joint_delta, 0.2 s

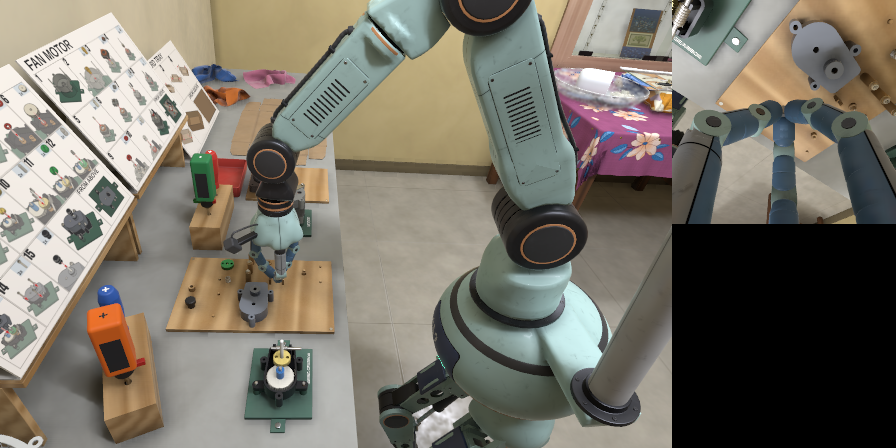R joints 7 16 118 1 38 70, 399 -48 121, 0 0 -100, 22 -98 0, 1, tips 0 -10 146, 8 4 146, -5 3 145. Torso joints 276. Base. Camera 357 527 671, -9 -80 -60, -100 5 8

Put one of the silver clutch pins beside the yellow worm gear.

R470492514501492614499t500503499i496498498m504498498 B500500500
